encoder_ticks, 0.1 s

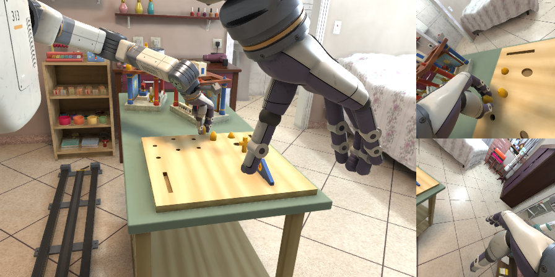R joints 5 110 -2 116 -89 51 -149, 484 -419 287, 0 0 -100, 100 0 0, 96, tips 15 -12 123, 21 106 124, 4 106 125, -13 107 122, -28 104 102. L joints 65 51 -83 104 35 -88 101, 568 299 49, 0 0 -100, -71 -71 0, 15, tips 15 -31 125, 24 -58 126, 7 -64 126, -10 -40 63, -21 -39 57. Torso joints 673. Base. Camera 294 -704 439, 26 89 -38, 96 -26 5
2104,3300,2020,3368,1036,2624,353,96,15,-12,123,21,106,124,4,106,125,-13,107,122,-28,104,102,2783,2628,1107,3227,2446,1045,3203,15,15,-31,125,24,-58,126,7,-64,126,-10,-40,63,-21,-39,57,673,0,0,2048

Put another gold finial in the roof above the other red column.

2105,3300,2019,3368,1036,2624,353,96,15,-12,123,21,106,124,4,106,125,-13,107,122,-28,104,102,2816,2644,1135,3256,2482,1005,3174,0,16,-35,124,24,-56,125,7,-62,125,-10,-40,62,-21,-39,56,673,0,0,2048
